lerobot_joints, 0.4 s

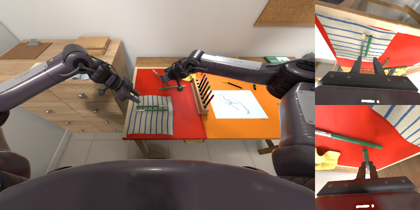R joints 92 33 -103 89 -40 -13 108, 648 -39 809, 54 36 -76, -56 83 0, 11. L joints 77 57 -74 113 -69 11 64, 463 105 848, 7 -54 -84, 99 12 0, 34. Torso joints 585. Base. Head 0 56. Camera 127 1 1284, 56 0 -83, 0 -100 0
{"right_j1.pos": 91.6, "right_j2.pos": 33.0, "right_j3.pos": -103.0, "right_j4.pos": 89.4, "right_j5.pos": -40.0, "right_j6.pos": -13.4, "right_j7.pos": 108.2, "right_grip.pos": 10, "left_j1.pos": 77.5, "left_j2.pos": 57.2, "left_j3.pos": -73.5, "left_j4.pos": 112.8, "left_j5.pos": -68.6, "left_j6.pos": 11.1, "left_j7.pos": 63.8, "left_grip.pos": 31, "t1.pos": 585.2, "forward.pos": 0.0, "left.pos": 0.0, "turn_left.pos": 0.0, "pan.pos": 0.0, "tilt.pos": 56.0}

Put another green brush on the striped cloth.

{"right_j1.pos": 92.8, "right_j2.pos": 39.5, "right_j3.pos": -104.8, "right_j4.pos": 97.1, "right_j5.pos": -36.8, "right_j6.pos": -4.3, "right_j7.pos": 96.0, "right_grip.pos": 7, "left_j1.pos": 77.2, "left_j2.pos": 57.2, "left_j3.pos": -73.7, "left_j4.pos": 112.7, "left_j5.pos": -68.4, "left_j6.pos": 10.9, "left_j7.pos": 63.6, "left_grip.pos": 31, "t1.pos": 587.5, "forward.pos": 0.0, "left.pos": 0.3, "turn_left.pos": 0.0, "pan.pos": -0.1, "tilt.pos": 56.0}
